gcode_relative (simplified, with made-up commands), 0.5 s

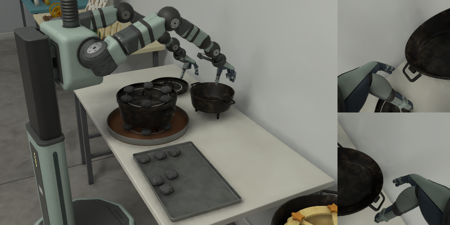R 688 -203 950, 0 0 -100, 100 1 0, 81, tips 12 -8 104, 20 87 105, 6 87 106, -8 34 55. L 683 60 897, 0 1 -100, -100 0 0, 81, tips 12 9 104, 20 -87 105, 5 -88 106, -9 -34 55. Base. Camera -479 -1469 1675, 50 73 -46, 83 -56 0

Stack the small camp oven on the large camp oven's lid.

T1 G91 G1 X-1.3 Y0.8 Z1.2
T2 G91 G1 X-1.1 Y0.7 Z0.9
M100 (base) 26.6 -17.4 -0.9
